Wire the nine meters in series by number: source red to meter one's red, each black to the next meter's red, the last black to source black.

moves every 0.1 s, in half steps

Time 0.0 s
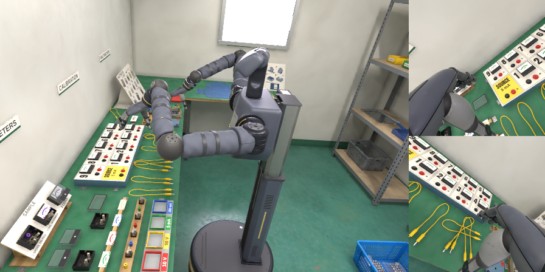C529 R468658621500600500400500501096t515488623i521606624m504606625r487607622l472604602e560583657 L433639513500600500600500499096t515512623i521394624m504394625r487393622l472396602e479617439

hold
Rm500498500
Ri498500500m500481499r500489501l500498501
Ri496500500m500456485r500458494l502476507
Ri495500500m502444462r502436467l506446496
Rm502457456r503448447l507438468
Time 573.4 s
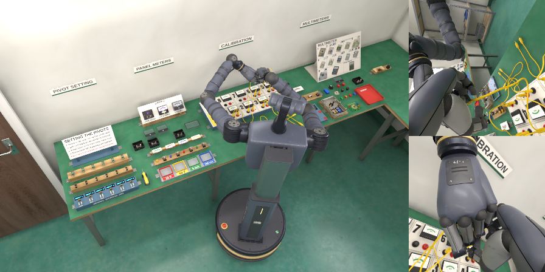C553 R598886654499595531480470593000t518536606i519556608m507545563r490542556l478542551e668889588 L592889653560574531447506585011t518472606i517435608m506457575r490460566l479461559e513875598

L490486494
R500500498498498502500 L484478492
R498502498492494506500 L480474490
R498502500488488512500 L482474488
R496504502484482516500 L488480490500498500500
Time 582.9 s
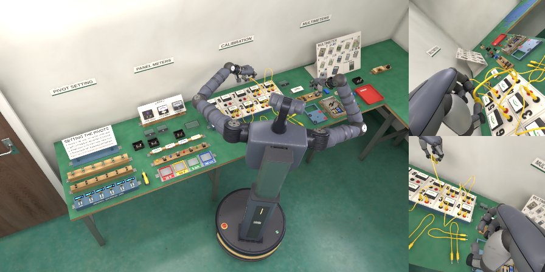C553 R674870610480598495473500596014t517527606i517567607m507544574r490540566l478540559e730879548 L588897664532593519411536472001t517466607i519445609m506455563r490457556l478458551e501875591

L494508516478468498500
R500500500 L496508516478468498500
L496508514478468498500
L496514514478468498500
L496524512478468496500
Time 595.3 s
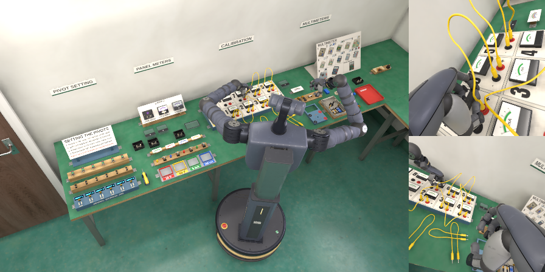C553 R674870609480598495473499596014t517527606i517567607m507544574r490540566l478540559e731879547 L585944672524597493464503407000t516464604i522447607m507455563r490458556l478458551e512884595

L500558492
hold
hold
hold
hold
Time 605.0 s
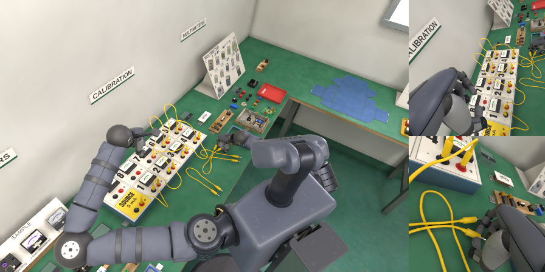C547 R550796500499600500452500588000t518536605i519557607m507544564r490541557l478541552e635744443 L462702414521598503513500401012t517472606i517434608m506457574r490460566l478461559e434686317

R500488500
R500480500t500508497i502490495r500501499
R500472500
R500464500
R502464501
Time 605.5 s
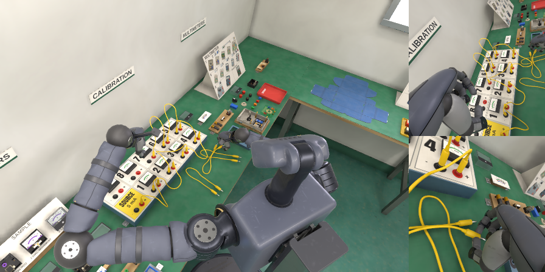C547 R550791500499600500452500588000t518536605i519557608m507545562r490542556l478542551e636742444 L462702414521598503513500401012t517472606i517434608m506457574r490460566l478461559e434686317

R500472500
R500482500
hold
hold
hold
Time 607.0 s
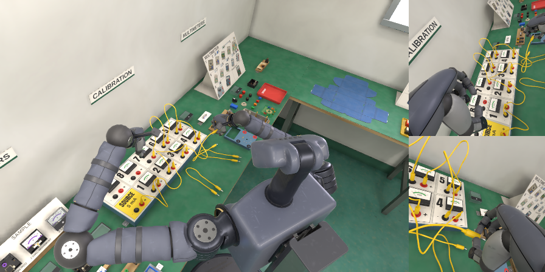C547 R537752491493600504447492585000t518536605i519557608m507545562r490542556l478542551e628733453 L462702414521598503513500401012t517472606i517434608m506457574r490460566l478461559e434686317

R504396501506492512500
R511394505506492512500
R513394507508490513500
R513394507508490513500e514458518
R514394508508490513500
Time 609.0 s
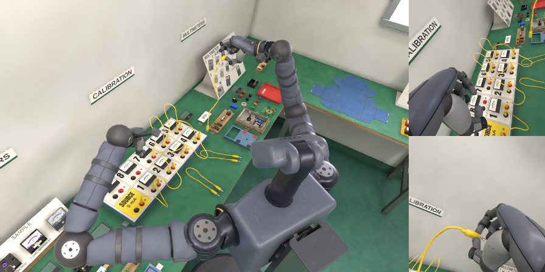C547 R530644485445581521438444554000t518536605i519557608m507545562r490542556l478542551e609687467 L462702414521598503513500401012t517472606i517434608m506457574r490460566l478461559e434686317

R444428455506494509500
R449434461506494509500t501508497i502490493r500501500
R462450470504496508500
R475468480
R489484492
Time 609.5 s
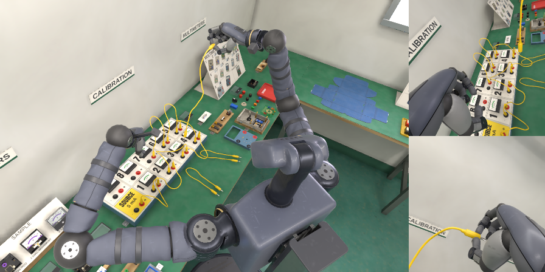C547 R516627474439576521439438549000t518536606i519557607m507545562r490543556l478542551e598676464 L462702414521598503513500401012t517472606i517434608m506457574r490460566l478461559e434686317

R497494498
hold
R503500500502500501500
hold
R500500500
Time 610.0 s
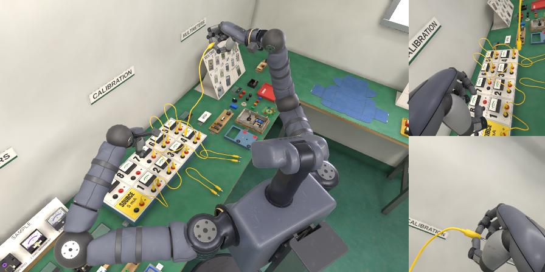C547 R516626474439576522440437549000t518536606i519557607m507545562r490543556l478542551e598675464 L462702414521598503513500401012t517472606i517434608m506457574r490460566l478461559e434686317

hold
R500500500
hold
hold
B500500505
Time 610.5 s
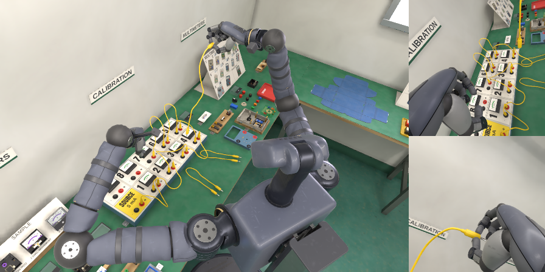C547 R515626474438576522440437549000t518536606i519557607m507545562r490543556l478542551e597675464 L462702414521598503513500401012t517472606i517434608m506457574r490460566l478461559e434686317

B500500520
R498500499 L500500497 B500500539
L496500495 B500500551
L495500494 B500500551
R496498495 B500500541
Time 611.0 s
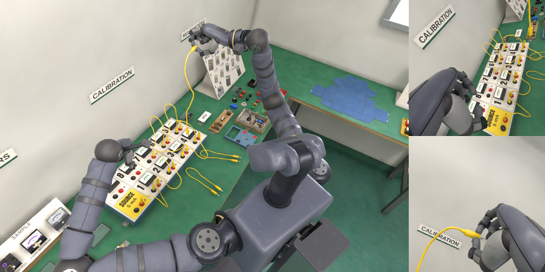C547 R498626465436576513434437540000t518536606i519557607m507545562r490543556l478542551e581675466 L453702398520598505526500403012t517472606i517434608m506457574r490460566l478461559e438686298

B500500522
R508500506
R510500510 L507498507
L504500505
hold
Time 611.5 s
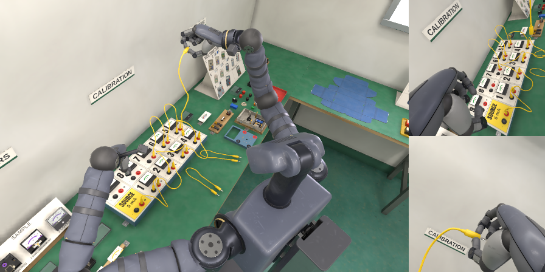C547 R494626463436576511432437538000t518536606i519557607m507545562r490543556l478542551e576675466 L452702394520598506529500404012t517472606i517434608m506457574r490460566l478461559e440686293

hold
hold
hold
R502500501
hold
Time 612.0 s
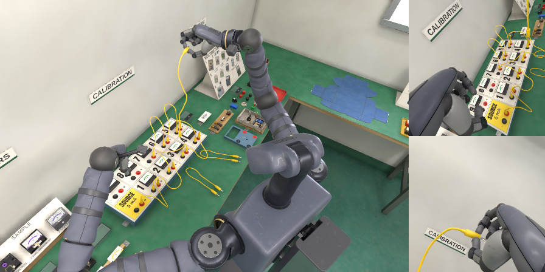C547 R494626463436576511432437538000t518536606i519557607m507545562r490543556l478542551e576675466 L451702394520598506529500404012t517472606i517434608m506457574r490460566l478461559e440686293

hold
hold
hold
hold
hold
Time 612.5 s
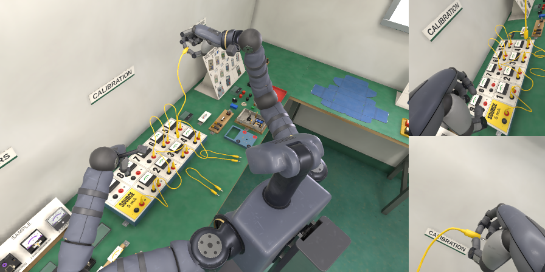C547 R494626462436576511432437538000t518536606i519557607m507545562r490543556l478542551e576675466 L451702394520598506529500404012t517472606i517434608m506457574r490460566l478461559e440686293

hold
L502500501
R502498501 L505502513501500498500
R502498504 L511504533502502494500
R503498507 L520506558503502490500
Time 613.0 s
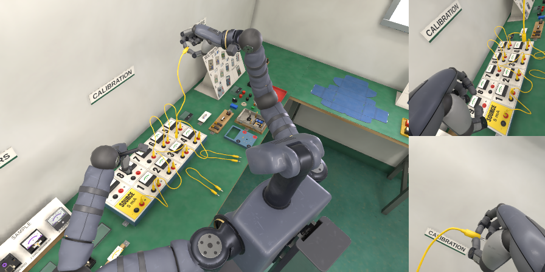C547 R494626463436576511432437538000t518536606i519557607m507545562r490543556l478542551e576675466 L452702397522597507529500404012t517472606i517434608m506457574r490460566l478461559e439686296

R501498506499498502500 L527508579503502485500
L532512592504502484500
L533512598506502482500
L535512599506502482500
R501500498 L534510596507504483500e498508585
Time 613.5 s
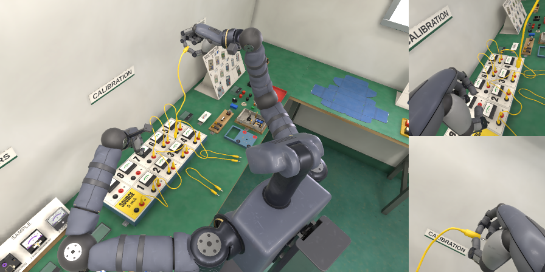C547 R494626463435575510432437537000t518536606i519557607m507545562r490543556l478542551e576675466 L461705421537593509527499404012t517472606i517434608m506457574r490460566l478461559e436688318

L534510593507504483500e504506580
L531510587506502485500
L525508565504500488500
L514504542503500492500
L506502519
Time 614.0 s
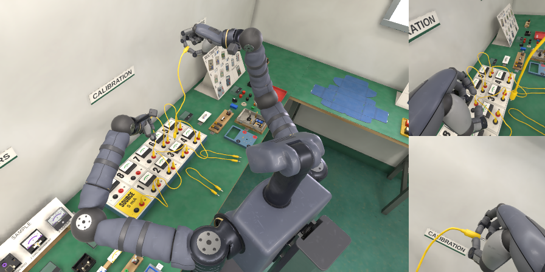C547 R494626464435575510432437537000t518536606i519557607m507545562r490543556l478542551e577675467 L468707440548587511524499403012t517472606i517434608m506457574r490460566l478461559e437690335

hold
hold
hold
hold
hold
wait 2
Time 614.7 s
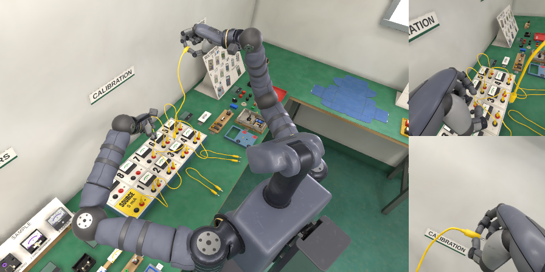C547 R494626463435575510432437537000t518536606i519557607m507545562r490543556l478542551e577675467 L469707441548587512524500403012t517472606i517434608m506457574r490460566l478461559e437690336

hold
L513504502503500500500
L526510504
L545516505504500501500
L557520506506500502500
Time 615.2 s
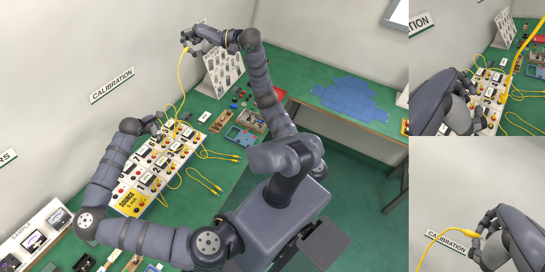C547 R494626463435575510432437537000t518536606i519557607m507545562r490543556l478542551e577675467 L475710442548586515524503403012t517472606i517434608m506457574r490460566l478461559e437691336

L559522508506500502500
L553518508504500501500e502500511
L543510509
L531504508
L521502505
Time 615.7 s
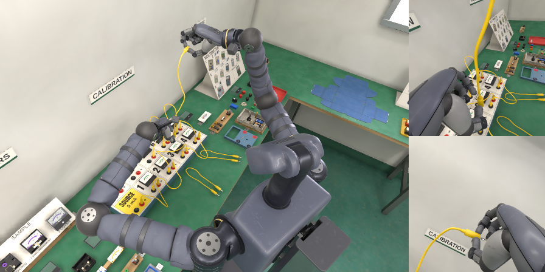C547 R494626463435575510432437537000t518536606i519557607m507545562r490543556l478542551e576675466 L487713444548586517524505403012t517472606i517434608m506457574r490460566l478461559e438692340

L515502503
hold
hold
L500500500
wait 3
L500500497t500496500i500504500
Lt500495500i500505500
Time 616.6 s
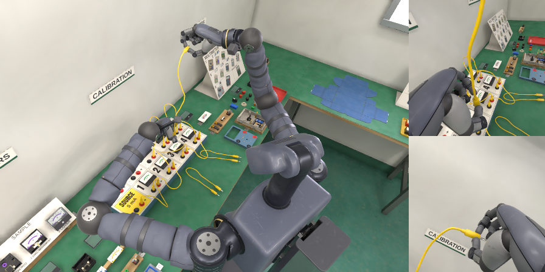C547 R494626463435575510432437537000t518536606i519557607m507545562r490543556l478542551e576675466 L488713445548586517524505403011t517471606i517434608m506457574r490460566l478461559e439692341

hold
L500500500i501505500
Li500505500
Lt500499500i500505500
Lt500498500i500505500
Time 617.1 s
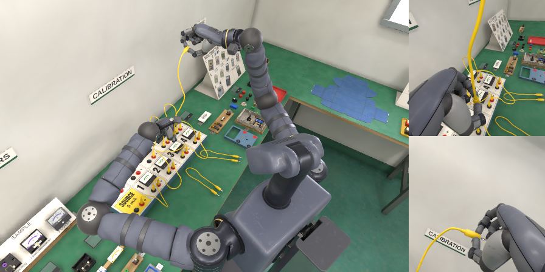C547 R494626463435575510432437537000t518536606i519557607m507545562r490543556l478542551e576675466 L488713445548586517524505403003t517467606i518442609m506457574r490460566l478461559e439692341

L500500500t501497500i501506499
Lt501497498i501505497
Lt502488493i503512492m500500498r500500498l501499498
Lt502481487i504518486m501500497r500500497
Lt503479486i505519485l501499497
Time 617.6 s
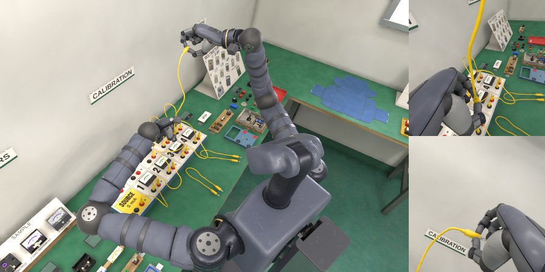C547 R494626463435575510432437537000t518536606i519557607m507545562r490543556l478542551e576675466 L488713445548586517524505403001t518466606i519443608m506457572r490460564l479460558e439692341

Lt503477486i505521485m500500497r500500497
Lm500500497r500500497l500500498
Li505521484m500500497l500500498
Lm500500497r500500497l500500498
hold
Lm500500497r500499497l500499498
hold
R499502502 L499500502
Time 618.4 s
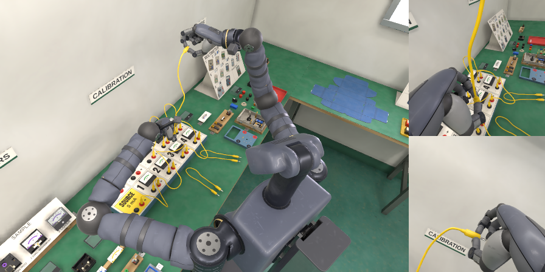C547 R494626463435575510432437537000t518536606i519557607m507545562r490543556l478542551e576675466 L488713445548586517524505403000t518465607i519443609m507457565r490459558l479459553e439692341

R491508506498500499500 L491508506m500499498r500499498l500499498
R478518514498500496500 L479516512
R460534525495498494500 L461528524
R444548536493496493500 L444538534498500499500m500499499r499499499
R432558543491494491500 L434546541
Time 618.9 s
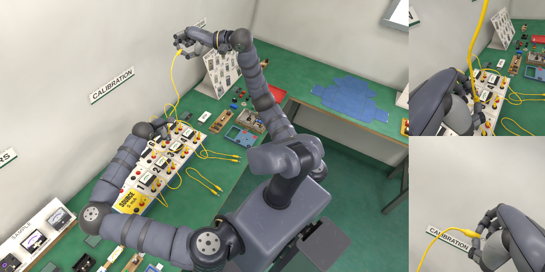C547 R488631467437578507430440538000t518536606i519557607m507545562r490543556l478542551e573678466 L482718448548586517524505403001t518465607i519443609m507456563r490459556l478458551e439695342

R431560544491496491500t500510496i502489493 L431550544
R431560544490496490500 L432550543500500500500
R435560542491496491500t501512495i503487491 L436550541
R443564535491496491500t501514493i503485489 L444554534498498499500e513518527
R455572529493496490500t502516492i504483488 L456562527
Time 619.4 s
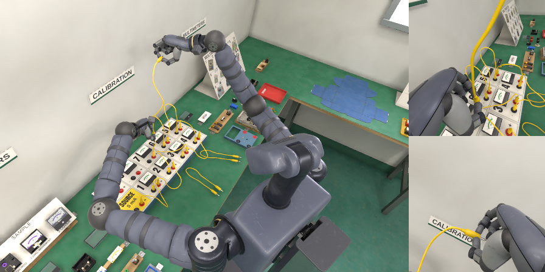C547 R469649479445584497422451540000t518536606i519557607m507545562r490543556l478542551e565682462 L463733460549586515524503403001t518465607i519443609m507455563r490458556l478458551e442702350

R470578521493496490500t502518490i504481486 L470570518
R482584512491496491500t502517491i504482487 L482578512
R490588507491496491500t501512494i503486490m500501499r499501499l500500499 L490582507
R491588506491496491500t500507497i502489493 L494582505
R493586507491496491500i502490493 L493580503
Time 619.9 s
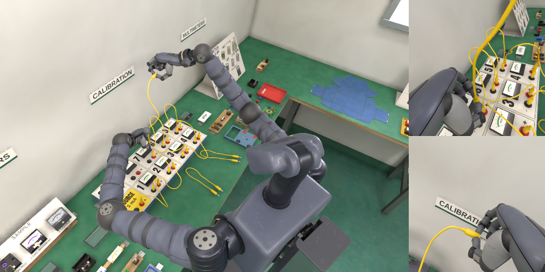C547 R464672482453588488417461540000t519536606i519557607m507545562r490544556l478542551e564693462 L458753463549586515524503403001t518465607i519443609m507455563r490458556l478458551e446713353

R494578505491496491500m500500501 L493574503
R495560504493496493500 L493558503
R496540502496496495500 L498536503e507510507
R498518499 L499516502e502500504
hold
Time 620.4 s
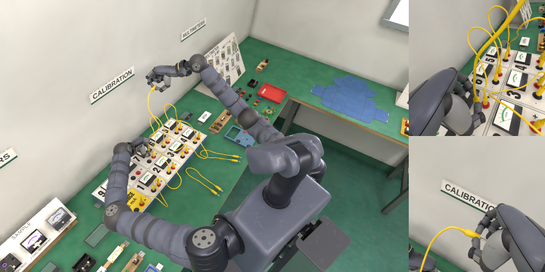C547 R462686483459589482414468539000t518536606i519557607m507545562r489544555l478542550e564699461 L457767464549586515525503403001t518465607i519443609m507455563r490458556l478458551e449718355

hold
hold
R500510500 L500510497
R500524500 L500522497500500503500
R498540499 L500532497
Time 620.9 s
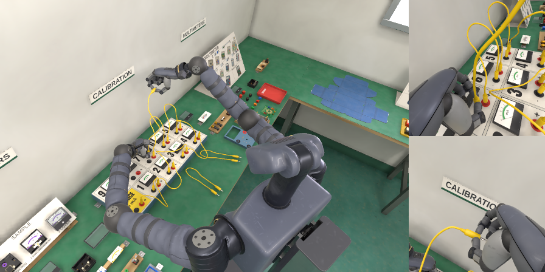C547 R462689483459589483414468539000t518536606i519557607m507545562r489544555l478542550e564701461 L457770464548587515525504403001t518465607i519443609m507455563r490458556l478458551e449719354

R498546499e515528503 L500534497
R498542499 L498526499
R501530498 L500514500
R501516498 L500506500
hold
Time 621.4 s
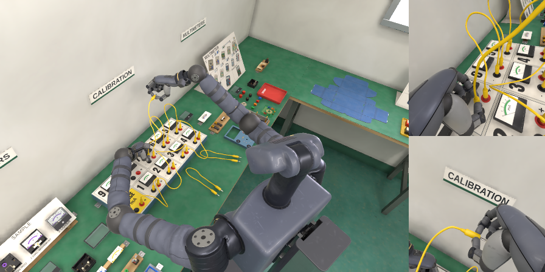C547 R462698483459589483414468539000t518536606i519557607m507545562r489544555l478542550e567707462 L456775464548587515525504403001t518465607i519443609m507455563r490458556l478458551e451722355

hold
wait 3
L501502498
L501506498
L501508498
L502506501
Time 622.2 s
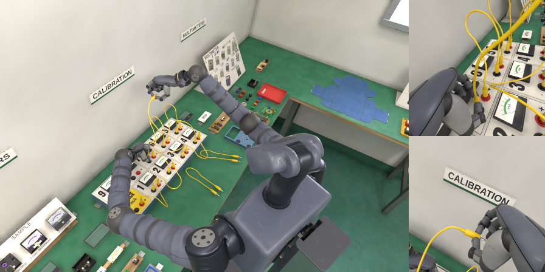C547 R462698483459589483414468539000t518536606i519557607m507545562r489544555l478542550e567707462 L456775463548587515525504403001t518465607i519443609m507455563r490458556l478458551e451723355

L502506501
L500508500
L500512500
L500512500
L501512498
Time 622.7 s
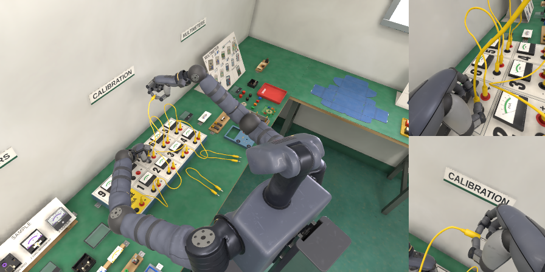C547 R462697482459589483414467539000t518536606i519557607m507545562r489544555l478542550e567707462 L456777464548587516525504403001t518465606i519443609m507455563r490458556l478458551e452724355

hold
L500512500
L500510500
L501508498
L501510498
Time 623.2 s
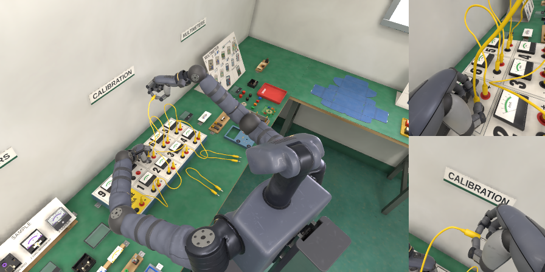C547 R462698482459589483414468539000t518536606i519557607m507545562r489544555l478542550e567707462 L456778464548587516525504403001t518465606i519443609m507455563r490458556l478458551e452724355

hold
L500512500t501478485i505522484r500499500
hold
hold
hold
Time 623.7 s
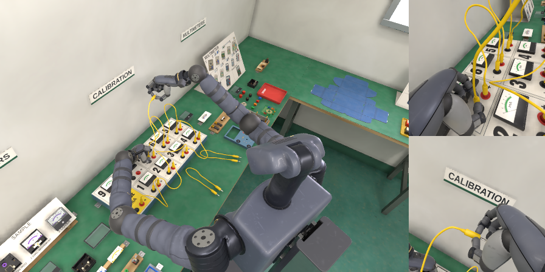C547 R462697482459589483414467539000t518536606i519557607m507545562r489544555l478542550e567707462 L456778464548586516525504403001t518465606i519443609m507455563r490457556l478458551e452725356

hold
hold
L501512498
L501516498
L501520498
L501522498
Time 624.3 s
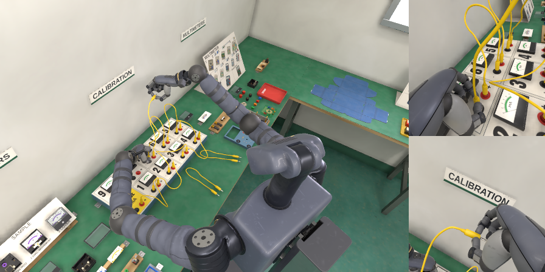C547 R463697482458589483414467539000t518536606i519557607m507545562r489544555l478542550e567707462 L456779464548586516525505403001t518465606i519443608m507455563r490457556l478458551e452725356

L501522498
L501524498
hold
L500514500
L500512500
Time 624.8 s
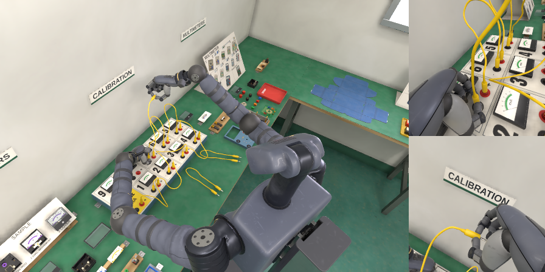C547 R462698482459589483414468539000t518536606i519557607m507545562r489544555l478542550e567707462 L456781464548586516525504403001t518465606i519444609m507455563r490457556l478458551e453726356

L500516500
L500520500
L500522500
hold
hold
hold
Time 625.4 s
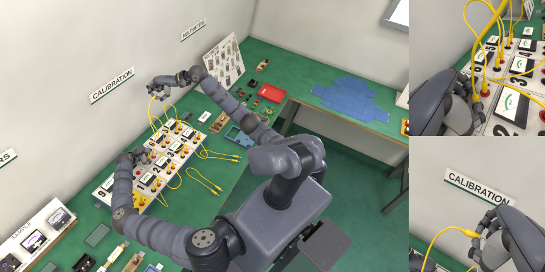C547 R463697482458589483414467539000t518536606i519557607m507545562r489544555l478542550e567707462 L456781464548586516525505403001t518465606i519443608m507455563r490457556l478458551e454726356

hold
L499504502t500479487i504520485
L500504500t500486492i503515491
Lt500495497i501506497
Lt500501500i499499500
Lt501502500i500498500
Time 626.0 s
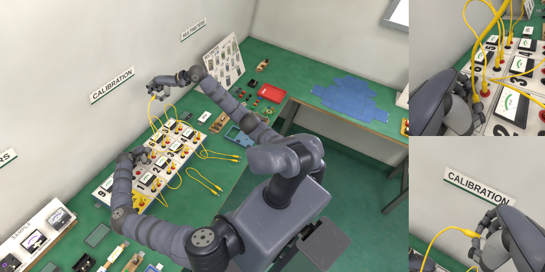C547 R462698482459589483414468539000t518536606i519557607m507545562r489544555l478542550e567707462 L456781464548587515525504403002t518466606i519443608m507455563r490457556l478458551e453726356

Lt501504501i500496500
Lt500505501i500496500
Lt500504500
Lt499500499i499497499m500501504r500502502l500501501
L501498498499500502500m500502507r500501504l500501503
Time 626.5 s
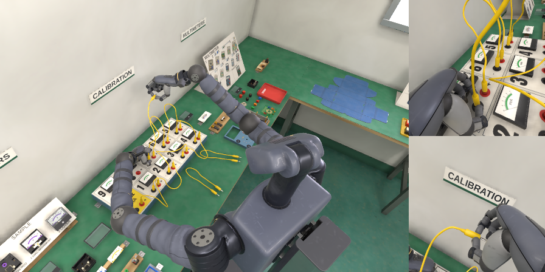C547 R462698483459589483414468539000t518536606i519557607m507545562r489544555l478542550e567707462 L456782464548587515525504403009t519471607i518439609m507455563r490457556l478458551e453726356

L500492500496500509500t499498500m500502507r500503505l500501503
L500482500494500518500m500500506r500501506l501502506
R500500500 L500472500493500524500m500500505l501501503
L500470500489500526500r500499503l500500503
L500472500490500525500r500500502l500500502
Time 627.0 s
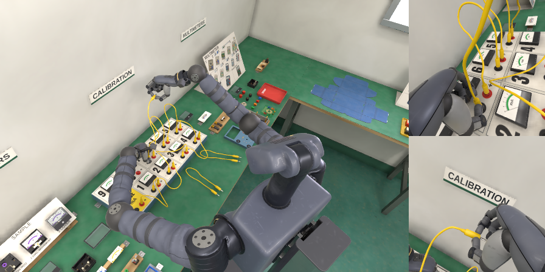C547 R462698483459589483414468539000t518536606i519557607m507545562r489544555l478542550e567707462 L456778463535593511524502403008t518469607i518437608m507457573r490460563l479461557e450719356

L500478500492500521500r500500502
L498488499495500514500
Lr500500501l501500501
hold
Lt500496500i500504500
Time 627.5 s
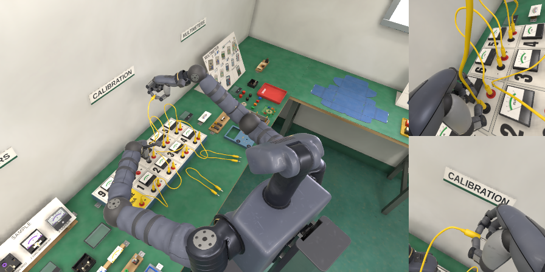C547 R462698483459589483414468539000t518536606i519557607m507545562r489544555l478542550e567707462 L455774463523597506524500403007t518469607i518437608m507457574r490460566l479461559e449715357

Lt500495500i501505500
hold
Li501505500
Lt500499500i500505500
Lt500499500i500505500
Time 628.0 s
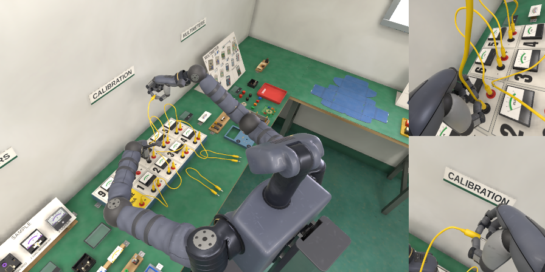C547 R462698483459589483414468539000t518536606i519557607m507545562r489544555l478542550e567707462 L455774463523597506524500403000t518464607i519445608m507457574r490460566l479461559e449715357

Lt500498500i500505500
Lt500497500i501505500
Lt500497500i500501500
Lt500498498i500503498
Lt500495497i501505497m500500499r500500498l500500499
